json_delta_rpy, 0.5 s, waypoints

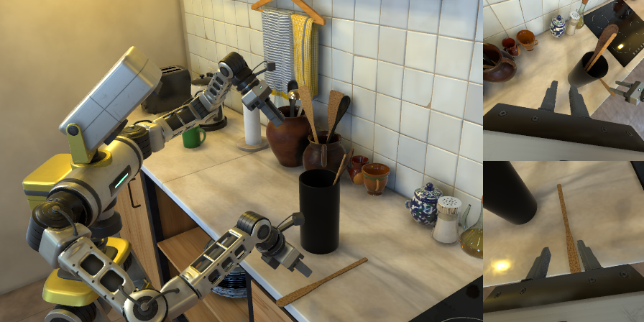R 568 -22 78, 41 43 -81, 72 -70 0, 52. L 471 318 330, 64 -9 -77, -8 -100 4, 24. Camera 706 -995 863, -24 87 -44, 97 23 -7

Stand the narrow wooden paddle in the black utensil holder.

{"right": {"position": {"x": 11.3, "y": -3.4, "z": -18.0}, "rotation": {"roll": -1.0, "pitch": 1.0, "yaw": -0.8}}, "left": {"position": {"x": -0.1, "y": 0.2, "z": 0.1}}}
